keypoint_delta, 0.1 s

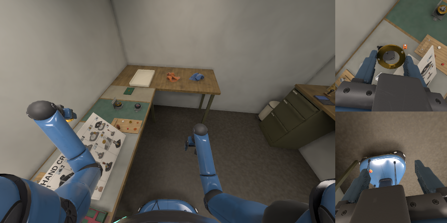R 179 741 350, 0 100 0, 100 0 -1, 94. L -556 471 404, -40 76 51, 90 21 39, 57. Base. Camera 803, 0 72 69, 100 0 0

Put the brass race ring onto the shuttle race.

R500500500 L500500500491498497508502504 B534485489
